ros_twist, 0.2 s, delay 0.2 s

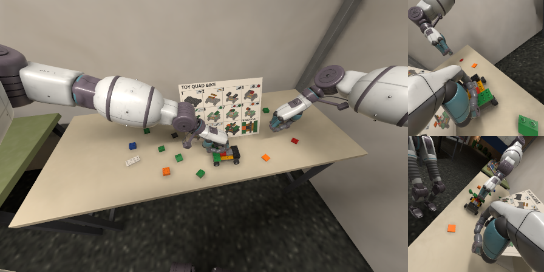R 680 -290 129, 1 0 -100, -27 96 0, 0, tips 23 48 132, 29 67 135, 9 55 80. L 574 -13 58, 1 -6 -100, -21 98 -6, 0, tips 23 -49 131, 29 -63 132, 9 -54 86. Base. Head 6 51. Camera 216 8 605, 63 7 -77, 11 -99 0

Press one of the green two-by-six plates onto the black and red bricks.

right_twist: {linear: {x: 0.000, y: 0.000, z: 0.000}, angular: {x: 0.00, y: 0.00, z: 0.00}}
right_gripper: {position: 0.000}
right_thumb: {thumb_x: -0.003, thumb_y: -0.004, thumb_z: -0.002}
right_index: {index_x: -0.004, index_y: 0.002, index_z: 0.001}
right_middle: {middle_x: 0.000, middle_y: 0.001, middle_z: -0.019}
left_twist: {linear: {x: 0.000, y: 0.000, z: 0.000}, angular: {x: 0.00, y: -0.05, z: -0.01}}
left_gripper: {position: 0.000}
left_thumb: {thumb_x: 0.000, thumb_y: 0.000, thumb_z: 0.000}
left_index: {index_x: 0.000, index_y: 0.000, index_z: 0.000}
left_middle: {middle_x: 0.000, middle_y: 0.000, middle_z: -0.013}
cmd_vel: {linear: {x: 0.000, y: 0.000}, angular: {z: 0.00}}
head: {pan: 0.00, tilt: 0.00}
